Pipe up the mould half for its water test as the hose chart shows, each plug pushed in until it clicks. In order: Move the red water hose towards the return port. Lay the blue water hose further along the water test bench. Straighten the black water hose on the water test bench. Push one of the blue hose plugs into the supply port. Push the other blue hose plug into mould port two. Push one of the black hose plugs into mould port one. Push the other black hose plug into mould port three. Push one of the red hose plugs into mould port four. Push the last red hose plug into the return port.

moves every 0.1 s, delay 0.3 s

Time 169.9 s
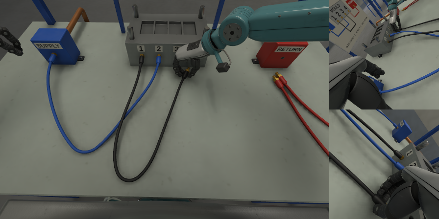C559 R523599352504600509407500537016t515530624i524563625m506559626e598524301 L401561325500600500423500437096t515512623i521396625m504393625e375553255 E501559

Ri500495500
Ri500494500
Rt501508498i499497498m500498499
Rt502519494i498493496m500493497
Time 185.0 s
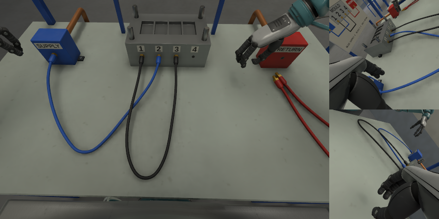C559 R577583348499600508401500489027t515525624i524568625m506568625e623531282 L401561326500600500423500437096t515512623i521396625m504393625e375553255 E501559

R540504498e501499499
R528503499500499499500
R515501499
hold
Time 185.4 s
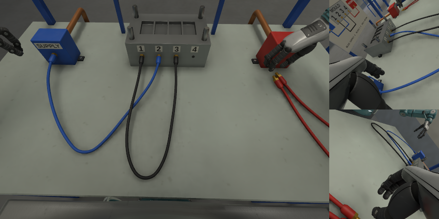C559 R599585346498600509401499485027t515525624i524568625m506568625e624532280 L401561325500600500423500437096t515512623i521396625m504393625e375553255 E501559

hold
hold
hold
hold
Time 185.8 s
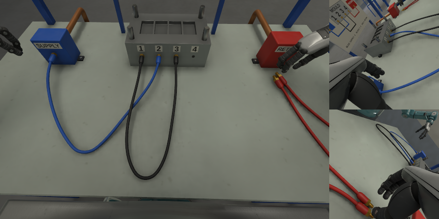C559 R605585346498600509401500484027t515525624i524568625m506568625e624532280 L401561325500600500423500437096t515512623i521396625m504393625e375553255 E501559

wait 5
R496505497501499500500
R492511493
R490516489
R489518487
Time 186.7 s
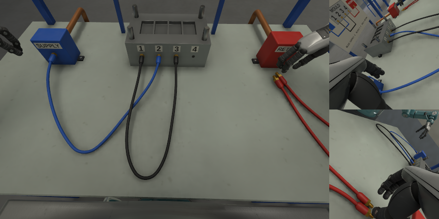C559 R604585346499600509401500484027t515525624i524568625m506568625e625532280 L401561325500600500423500437096t515512623i521396625m504393625e375553255 E501559

R493517491
R497515496
R499511499
R500507500
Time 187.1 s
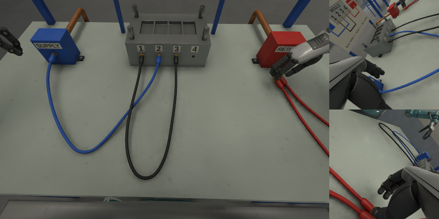C559 R600592341499600509401500483027t515525624i524568625m506568625e628535276 L401561325500600500423500437096t515512623i521396625m504393625e375553255 E501559

R501505500
R502506500
R503506501
R503505501
